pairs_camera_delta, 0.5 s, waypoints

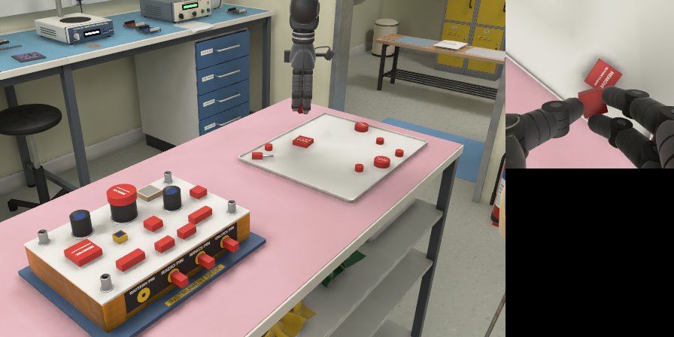R 135 -183 1429, 0 88 47, -3 47 -88, 10, tips 0 -17 175, 15 21 178, -15 9 175. Base. Camera 616, 0 -89 -46

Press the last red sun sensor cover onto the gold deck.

position x=-77 y=+25 z=-122 rotation rx=-1.0 ry=-8.6 rz=-4.7 grip=-10 thumb thumb_x=+0 thumb_y=+20 thumb_z=-9 index index_x=+0 index_y=-27 index_z=-11 middle middle_x=+0 middle_y=-4 middle_z=-1 | base forward=+0 left=+0 turn_left=+0.0
